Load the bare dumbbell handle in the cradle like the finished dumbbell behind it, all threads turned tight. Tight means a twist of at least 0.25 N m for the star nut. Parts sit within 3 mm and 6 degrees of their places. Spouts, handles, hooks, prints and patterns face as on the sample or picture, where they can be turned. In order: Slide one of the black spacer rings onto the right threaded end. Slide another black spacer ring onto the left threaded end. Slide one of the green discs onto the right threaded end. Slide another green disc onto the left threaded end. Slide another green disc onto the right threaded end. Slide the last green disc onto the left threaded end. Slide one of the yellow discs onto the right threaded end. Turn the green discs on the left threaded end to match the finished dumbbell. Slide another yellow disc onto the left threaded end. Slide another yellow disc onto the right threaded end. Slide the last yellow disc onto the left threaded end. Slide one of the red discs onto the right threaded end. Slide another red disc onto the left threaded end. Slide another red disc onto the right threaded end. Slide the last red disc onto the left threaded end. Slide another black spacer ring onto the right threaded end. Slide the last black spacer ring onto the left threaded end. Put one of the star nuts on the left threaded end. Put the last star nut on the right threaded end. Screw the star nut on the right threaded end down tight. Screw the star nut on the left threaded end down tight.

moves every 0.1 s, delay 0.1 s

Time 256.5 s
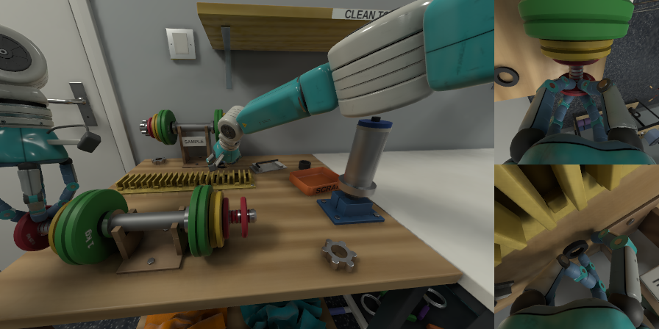C523 R478558385473577558468436569000t500523586i536500623m500513624r464500623e539492304 L420541299501597474576483438010t500511622i511500623m500488622r488500622e378472255 E486524

L505498500i470499476m501530477r528499480
L506498499i470499475m501530476r528499479
L506498499i469499475m501530476r528499479
L505498500i469499475m501530476r528499479
L503498500i469499476m501530477r528499480
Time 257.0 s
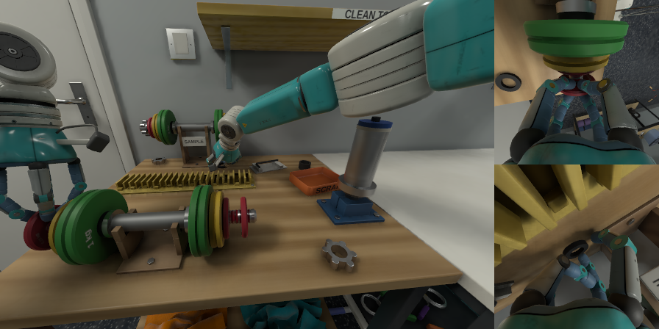C523 R478558385473577558468436569000t500523586i536500623m500513624r464500623e539492304 L423541299501597474576482438010t500511622i511500623m500488622r488500622e380473257 E486524

Li469499475m501530476r528499479
Li469499475m501530476r528499479
Li469499475m501530476r528499479
Ri494500500r506500500 Li469499475m501530476r528499479
Ri494500502r506500502 Li469499475m501530476r528499479
Ri490500499r510500499 Li469499475m501530476r528499479
Ri489500498r511500498 Li469499475m501530476r528499479
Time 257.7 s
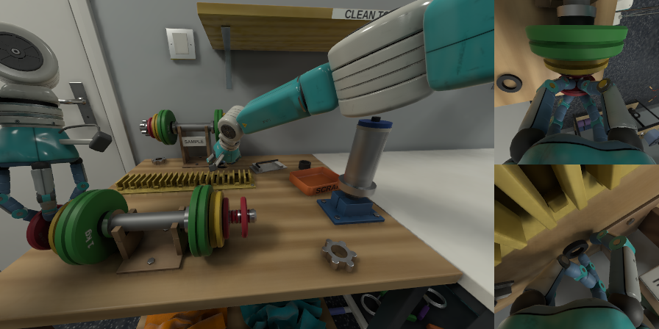C523 R478558385473577559468436569000t500523586i532500624m500513624r468500624e539492304 L423541299501597474576482438010t500511622i511500623m500488622r488500622e380473257 E486524

Ri488500497r513500496 Li469499475m501530476r528499479
Ri489500497r511500497 Li469499475m501530476r528499479
Ri490500497r510500497 Li469499475m501530476r528499479
Ri489500496r510500497 Li469499475m501530476r528499479
Li469499475m501530476r528498479
Li469499475m501530476r528498479
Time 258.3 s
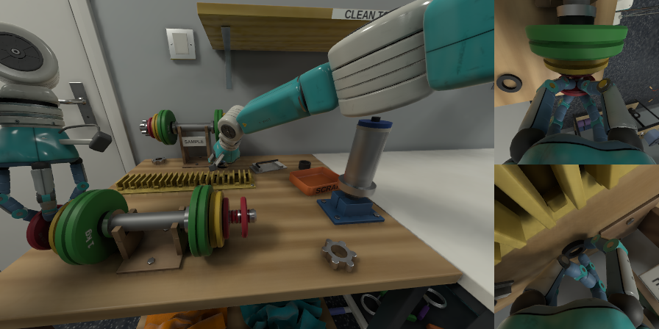C523 R478558385473576559468436569000t500523586i523500622m500513624r477500622e539492304 L423541299501597474576482438010t500511622i511500623m500488622r488500622e380473257 E486524

Ri491500497 Li469499475m501530476r528498479
Ri493500498r507499498 Li469499475m501530476r528498479
Li469499475m501530476r528498479
L501499499t500486491i474499481m501526482r523499484
R501498498 Lt500494497i489499494m500511494r510499495
R501495497 L502499499t500501500i501500500m500499500r499500500
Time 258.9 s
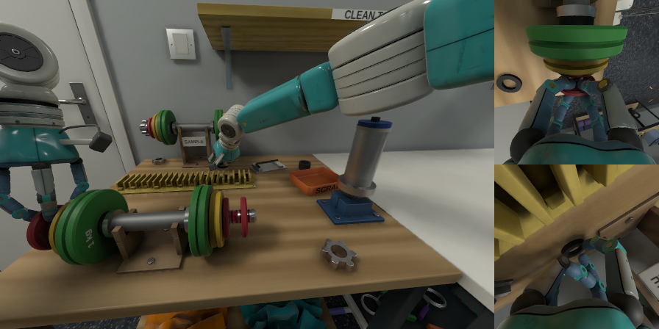C523 R478557385473576559468436569000t500523586i521500622m500513624r478500622e540491304 L424541299501597474576483438010t500511622i511500623m500488622r488500622e380473257 E486524

R503494493 Lt500502500i502500500m500498500r498500500
R505494488 L502499499t500503500i503500500m500497500r497500500
R507493486 L501499499t500504500i504500500m500496500r496500500
R507490486 Lt500513500i515500500m500488500r488500500
R505485488 L500495500t500515501i520500500m500484500r484500500
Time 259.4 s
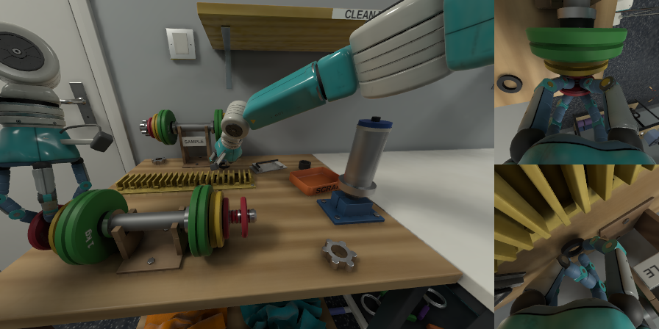C523 R481554380473576559468436569000t500523586i521500622m500513624r479500622e549484309 L424541299501597474576482438023t500518622i515500622m500482623r482500622e380473257 E486524

R504481491 L499489501t500511501i522500500m500488500r488500501
R503482494 L499480504t500506501i519500500m500494500r494500501
R502487496 L498474506
R501492497 L497476505i500500501
L497482503i493500501
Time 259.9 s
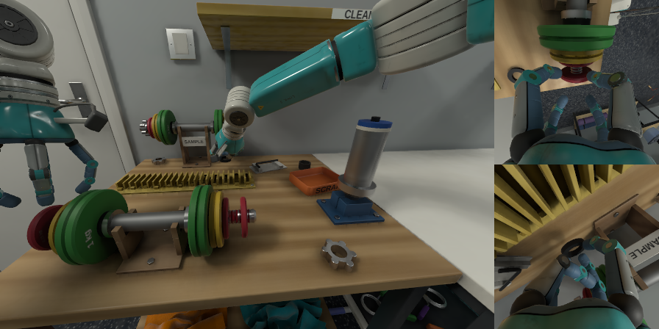C523 R482547377473577558468436569000t500523586i521500622m500513624r479500622e554478311 L423532302501597474576482438045t500529623i538500622m500471623r471500623e381468257 E486524

L498489501
R500499500
Li497500500
hold
Lt500494500i506500500m500491500r493500500
Lt500492502
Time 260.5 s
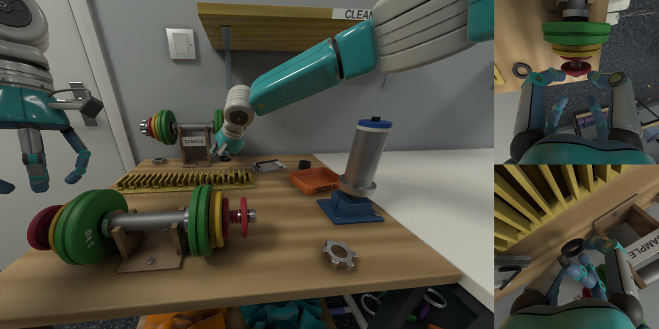C523 R482547377473577558468436570000t500523586i521500622m500513624r479500622e554478311 L422529302501597474576482438045t500529623i530500623m500471623r471500623e381467257 E486524

Lt500485498
Lt500479490
Lt500476486
Lt500479486i501500500
Lt500484488
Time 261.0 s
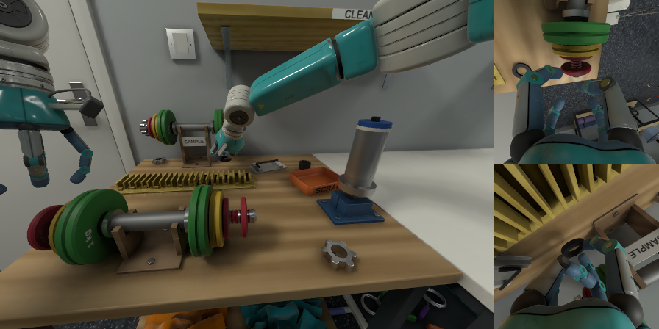C523 R482547377473577558468436570000t500523586i521500622m500513624r479500622e554478311 L422529302501597474576482438028t500503614i536500623m500462623r464500623e381467257 E486524

Lt500486489
Lt500488489
Lt500488486
Lt500490484
Lt500493489
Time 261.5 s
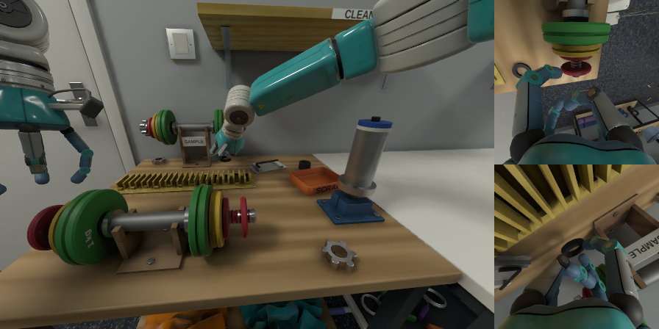C523 R482547377473577558468436570000t500523586i521500622m500513624r479500622e554478311 L422529302501597474576482438009t500484598i536500623m500462623r464500623e381467257 E486524

Lt500497493
Rm500506500 Lt500499495
hold
hold
Rm500506499
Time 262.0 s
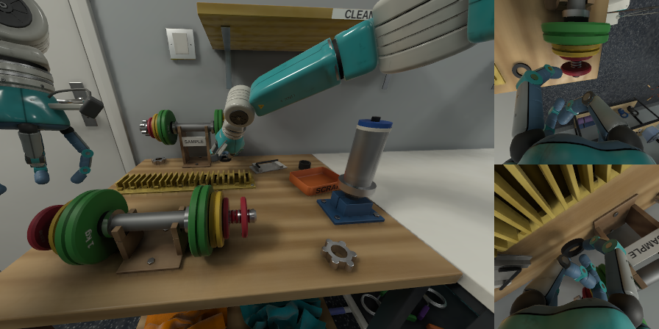C523 R482547377473577558468436570000t500524585i521500622m500517624r479500622e554478311 L422529302501597474576482438002t500477584i536500623m500462623r464500623e381467257 E486524

Rm500506499
Rm500506499 Lt500500501
Rm500507500
hold
hold
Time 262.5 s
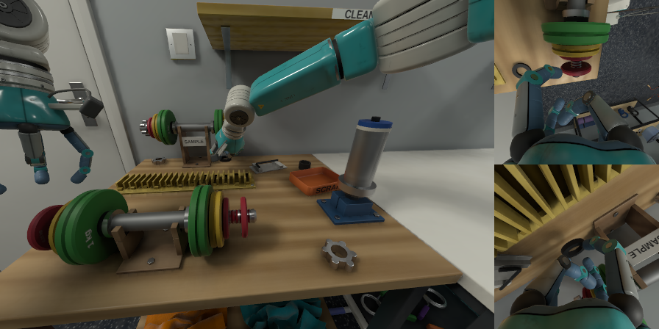C523 R482547377473577558468436570000t500524585i521500622m500524623r479500622e554478311 L422529302501597474576482438002t500477584i536500623m500462623r464500623e381467257 E486524

hold
hold
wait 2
R502497493497502503500 L500500503502500502500
R503495485494505506500 L500503507505500504500
R506494474490510511500 L500507512509499506500
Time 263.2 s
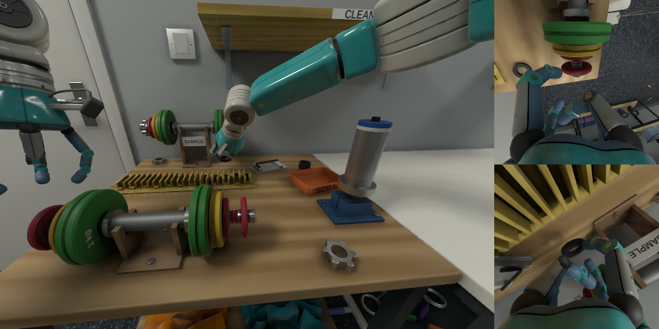C523 R483547375472578557471437572000t500524585i521500622m500527623r479500622e557477312 L422530303499597476576485437002t500477585i536500623m500462623r464500623e381467258 E486524

R509492465485513516500e530490504 L498511517513499509500
R512491460483515518500e538492502 L498514522517499511500
R513491459482516518500 L499516525519499513500
R515493459481517518500 L498517526519499513500
R517493460481517517500 L498517525518499512500
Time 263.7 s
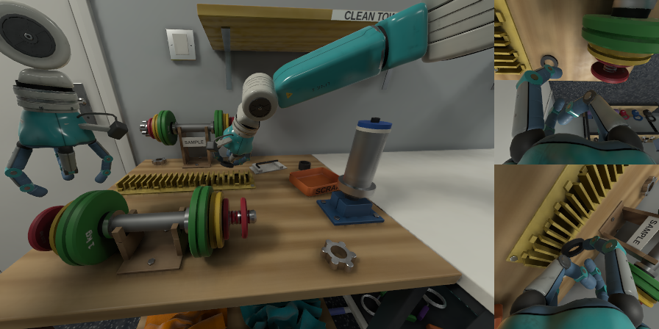C523 R488544355461582542510459590000t500524585i521500622m500527623r479500622e576476312 L420538316479598504577518439002t500477585i536500623m500462623r464500623e385469262 E486524

R519493460481517515500 L497519522516499511500
R520494461480517515500 L497520518513499509500
R522495461479517515500 L496520513509499506500
R525495460479518515500 L496518508505500503500
R525496461479518515500 L497513503502500501500
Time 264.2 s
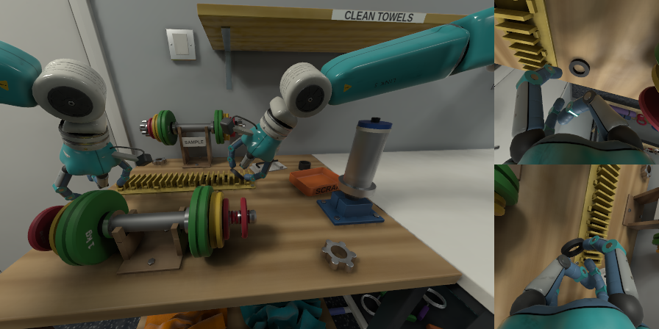C523 R499541333447581526547502588000t500524585i521500622m500527623r479500622e599480306 L418549327463590525573544448002t500477585i536500623m500462623r464500623e390475265 E486524

R523497463479517515500 L499509500
R521499467480516515500 L499503500
R520501470481516515500e533509477
R519502472481516515500
R517503473481516515500
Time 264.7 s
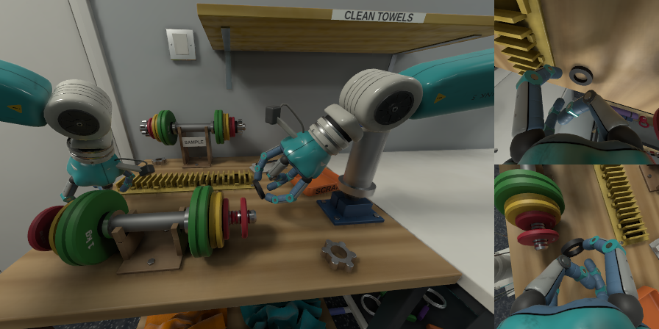C523 R511541314432571516564548559000t500524585i521500622m500527623r479500622e618486294 L417553327463589526573545448002t500477585i536500623m500462623r464500623e391477265 E486524

R513506476483514514500
R507508480487512511500
R499509488492507507500
R494508495
R495504499
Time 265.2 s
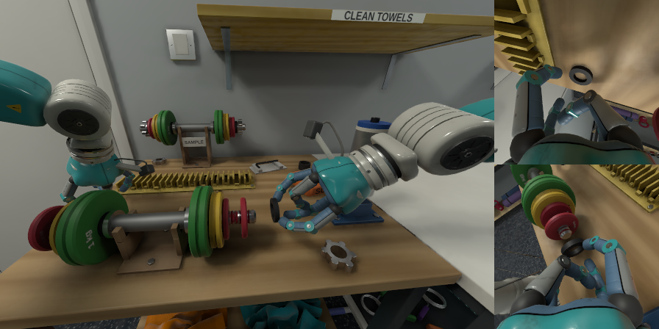C523 R514545304422560515562572531000t500524585i521500622m500527623r479500622e625496285 L417553327463589526573545448002t500477585i536500623m500462623r464500623e391477265 E486524

hold
hold
hold
hold
hold
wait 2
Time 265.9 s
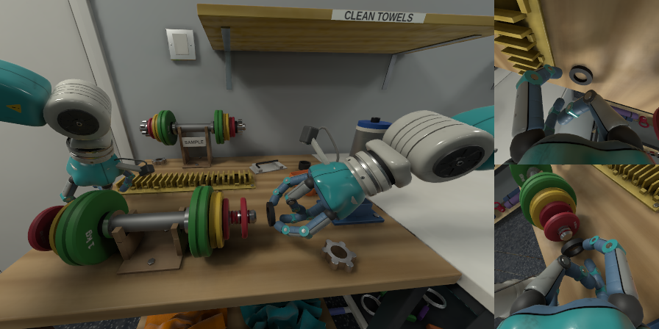C523 R513546304422561515562572532000t500524585i521500622m500527623r479500622e625497285 L417553327463589526573545448002t500477585i536500623m500462623r464500623e391477265 E486524

R500499499 L500499500
R499499499 L500501500
R498499499 L500504499
R498499499500501501500 L500505499
R498499499 L500504499
R498499499 L500504499
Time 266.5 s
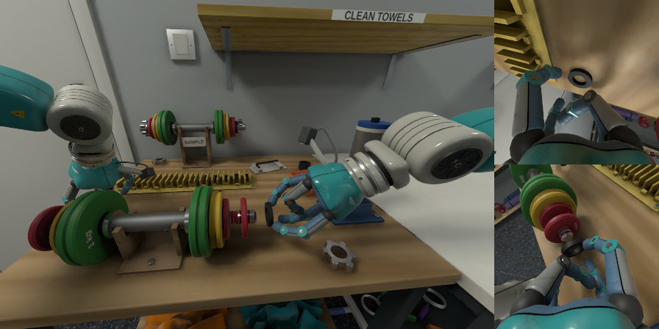C523 R512546304421560516561573531000t500524585i521500622m500527623r479500622e624498285 L417555327463589526573545448002t500477585i536500623m500462623r464500623e391479265 E486524

R498499499500500501500 L500504499
R497500499 L500504500
R497500499 L500504500
R497499499500500501500 L500503499
R496499499
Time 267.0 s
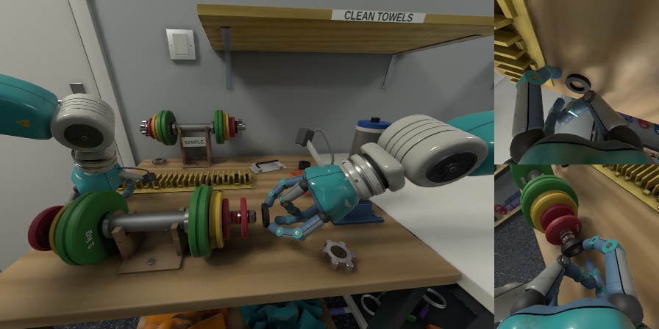C523 R511547304421559515560574531000t500524585i521500622m500527623r479500622e623500285 L417558327463589526573545448002t500477585i536500623m500462623r464500623e392480266 E486524

R495499499500500501500
R495499499
R495499499
R495499499
R494498499
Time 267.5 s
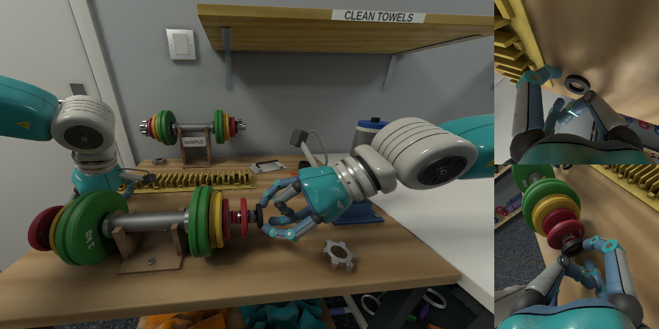C523 R508547303420558515560574531000t500524585i521500622m500527623r479500622e621503285 L417558327463589526573545448002t500477585i536500623m500462623r464500623e392480266 E486524

R494498498
R495499498
R495499499
R496499499
hold
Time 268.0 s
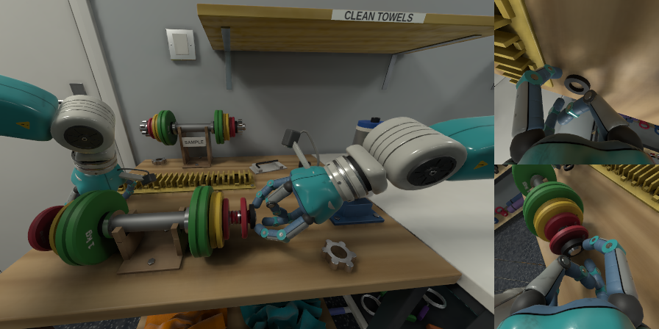C523 R505547303420558515560574531000t500524585i521500622m500527623r478500622e619505286 L417558327463589526573545448002t500477585i536500623m500462623r464500623e392480266 E486524

hold
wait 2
Li494500502r506500502
hold
Li489500498r511500498
Li487500496r513500496
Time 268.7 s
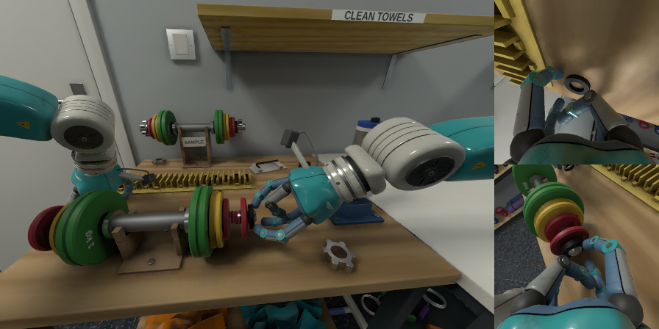C523 R505547303420558515560574531000t500524585i521500622m500527623r478500622e619505286 L417558327463589526573545448002t500477585i531500624m500462623r469500625e392480266 E486524

Li487500496r513500496
Li490500498r511500497
Li491500498r510500497
Li491500498r510500497
Lr511500496
Li491500497
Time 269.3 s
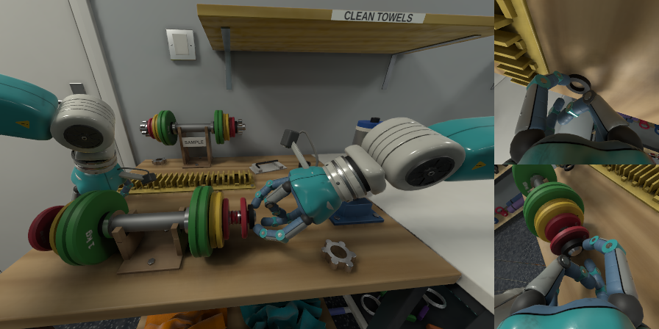C523 R505547303420558515560574531000t500524585i521500622m500527623r478500622e619505286 L417558327463589526573545448002t500477585i522500622m500462623r478500622e392480266 E486524

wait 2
R496498499 L500495499
R493498499 L500488499
R491499499 L501478497500499499500
R492499499 L503473494500499496500
R495499499 L498478488499498487500
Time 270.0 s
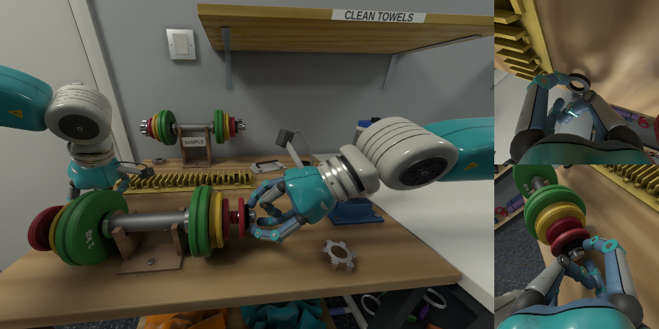C523 R502547303420558515560574531000t500524585i521500622m500527623r478500622e616508287 L418551327464590526574544449002t500477585i522500623m500462623r479500622e389475264 E486524

L493487482498496477500
L489493479497495472500
L488495479496495470500
L489496479497495469500
L489496479497495469500
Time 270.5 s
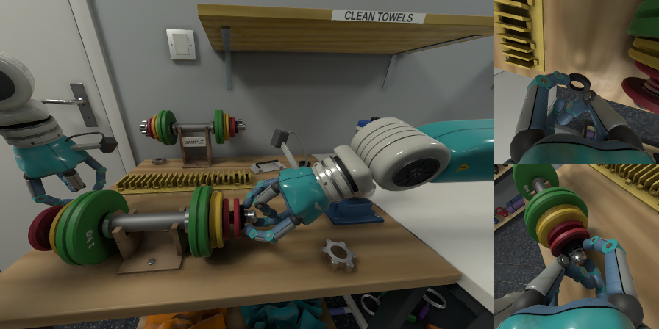C523 R501547303420558515560574531000t500524585i521500622m500527623r478500622e615508288 L414546317507598520589503454002t500477585i522500623m500462623r479500622e370476245 E486524

L488496479497494470500
L488496479497494470500
L489497479497495469500
L489497479497495469500
L489497479497495470500
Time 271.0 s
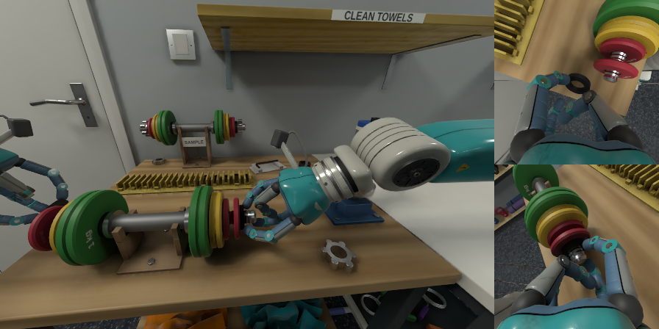C523 R501547303420558515560574531000t500524585i521500622m500527623r478500622e615508288 L409545305558579519580451465002t500477585i522500623m500462623r479500622e361484226 E486524

L490497480497495470500
L494499482498495473500
L499503485498496478500
L504506491499498486500
L508507497
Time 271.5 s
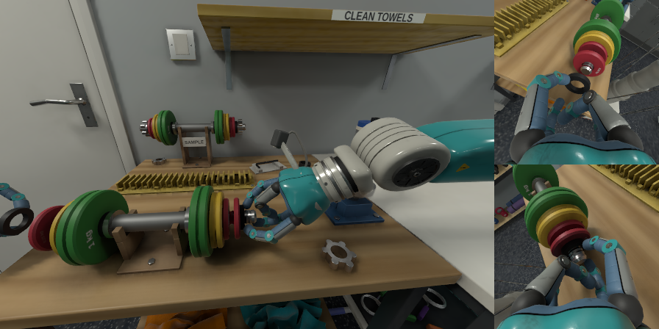C523 R501547303420558515560574531000t500524585i521500622m500527623r478500622e615508288 L406545296586545523550418474002t500477585i522500623m500462623r479500622e361496216 E486524

L506504500
L503501500e500498503
hold
hold
hold
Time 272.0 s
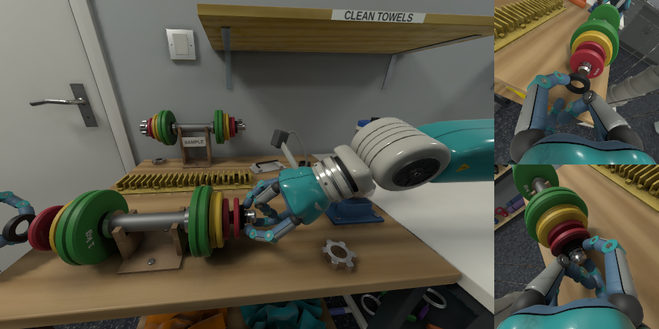C523 R501547303420558515560574531000t500524585i521500622m500527623r478500622e615508288 L408547296587543523548417473002t500477585i522500623m500462623r479500622e361496217 E486524

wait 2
Ri507500500m500509500r493500500
Ri506500499r494500499
Rm500509500
Ri508500500m500506500r492500500
Ri511500501r490500501
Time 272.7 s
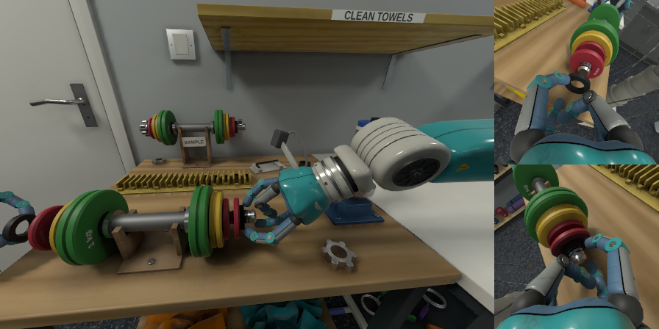C523 R501547303420558515560574531000t500524585i526500621m500535623r473500621e615508288 L408547296587543523548417473002t500477585i522500623m500462623r479500622e361496217 E486524

hold
Ri506500501r494500501
Rr497500501
Ri501500501
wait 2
R505498500
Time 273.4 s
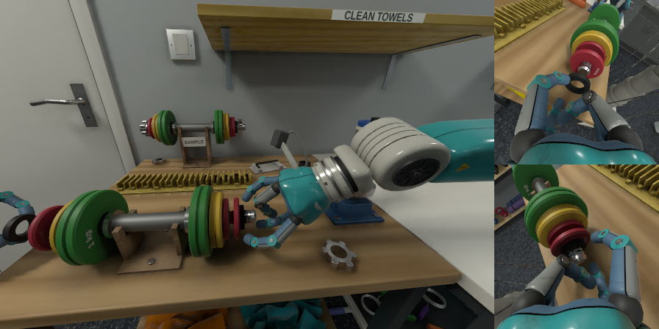C523 R501547303420558515560574531001t500524585i536500623m500538623r463500623e615508288 L408547296587543523548417473002t500477585i522500623m500462623r479500622e361496217 E486524

R512498500
R519499500e516484495
R523498501
R522490501
R518483501
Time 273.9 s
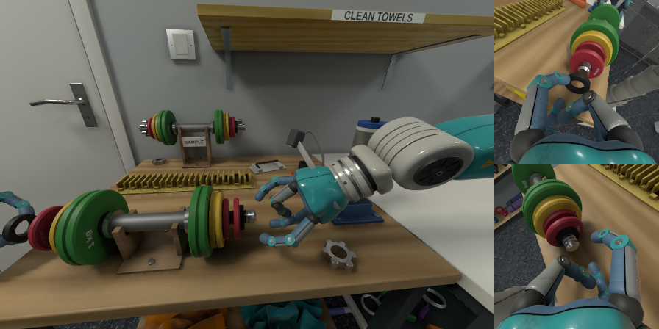C523 R510546303420558515560574531001t500524585i536500623m500538623r463500623e624499285 L408547296587543523548417473002t500477585i522500623m500462623r479500622e361496217 E486524

R512483501
R507487500
hold
R501497499
hold
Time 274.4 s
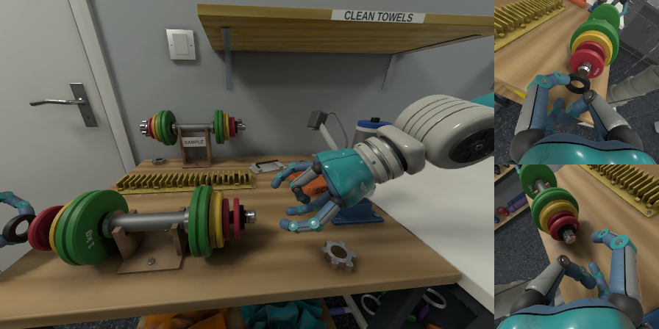C523 R514540304420558515560574531001t500524585i536500623m500538623r463500623e627493284 L408547296587543523548417473002t500477585i522500623m500462623r479500622e361496217 E486524

hold
L501498499
L502498499500501498500
L503499500500501497500
L505499500500501496500
L506499500500501496500
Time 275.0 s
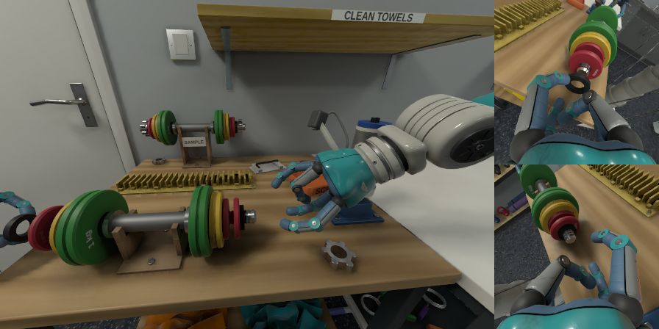C523 R515540304420558515560574531001t500524585i536500623m500538623r463500623e627493284 L409547296589540522545415473002t500477585i522500623m500462623r479500622e362498217 E486524

L505499500501501496500
L505499500501501496500
L505498500500501496500
L505498500500501497500
L505499500500501498500
